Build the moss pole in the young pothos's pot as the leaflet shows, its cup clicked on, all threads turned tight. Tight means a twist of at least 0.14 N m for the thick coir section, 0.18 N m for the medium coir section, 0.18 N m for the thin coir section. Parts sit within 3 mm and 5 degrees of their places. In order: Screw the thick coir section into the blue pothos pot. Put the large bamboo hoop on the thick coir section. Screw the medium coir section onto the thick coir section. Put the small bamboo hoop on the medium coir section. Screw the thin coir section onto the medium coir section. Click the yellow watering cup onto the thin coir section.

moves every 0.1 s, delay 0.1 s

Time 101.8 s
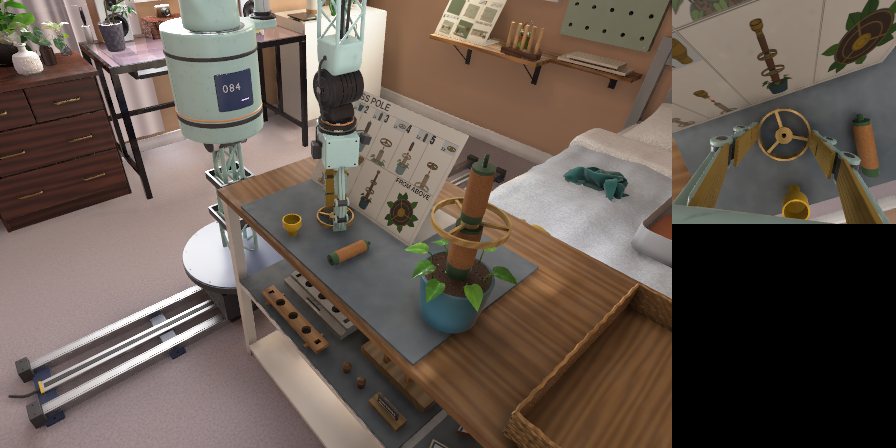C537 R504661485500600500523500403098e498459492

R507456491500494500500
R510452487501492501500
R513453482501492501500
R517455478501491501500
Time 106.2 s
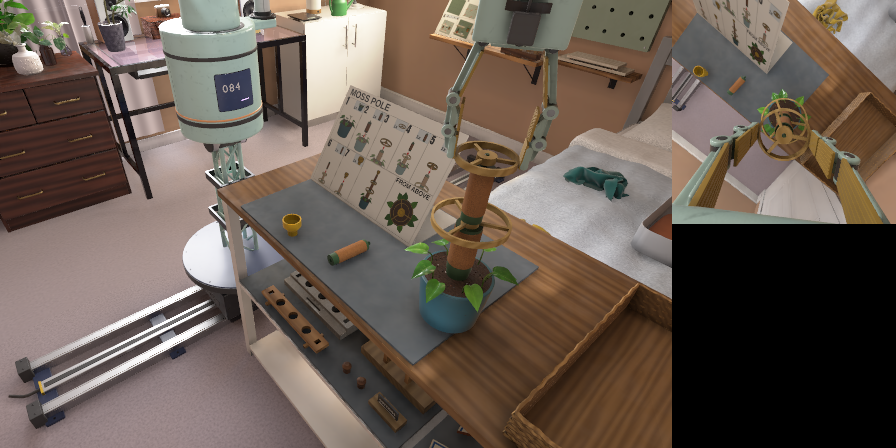C537 R564576405500600500595500469098e495454493

R500506500
R500506500
R500504500
hold
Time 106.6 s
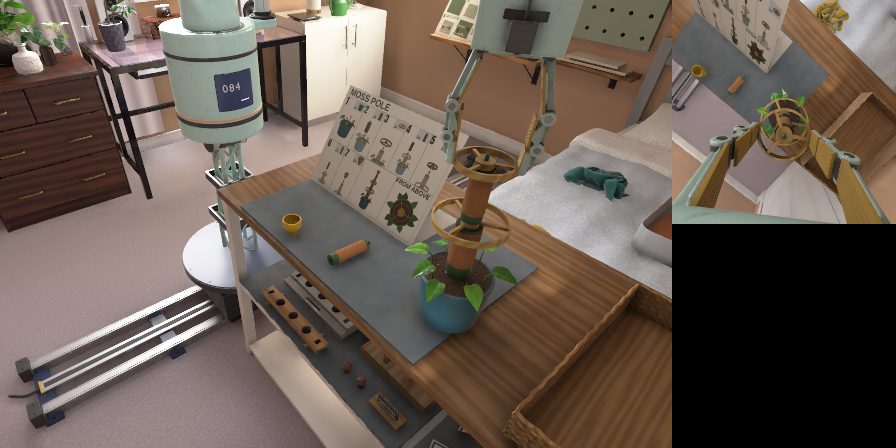C537 R564578405500600500595500469098e496455493

hold
R500501500500500500522
hold
hold
hold
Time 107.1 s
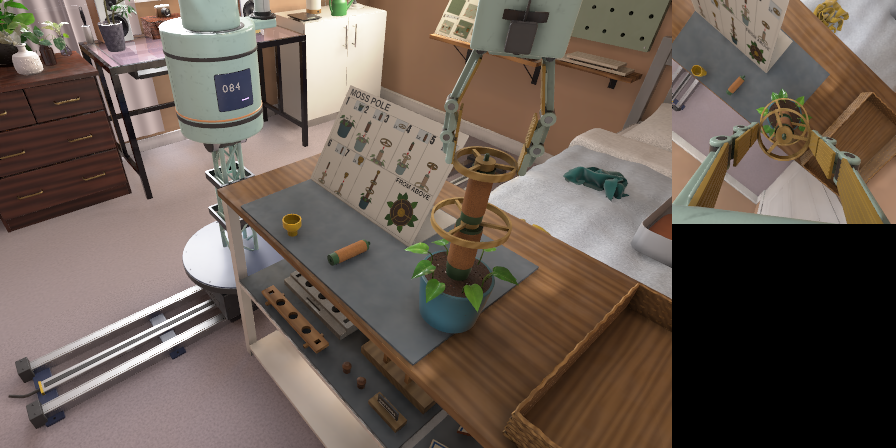C537 R564578405500600500595500469110e496455493

hold
hold
R500495500500499500500
R499487501500498500500
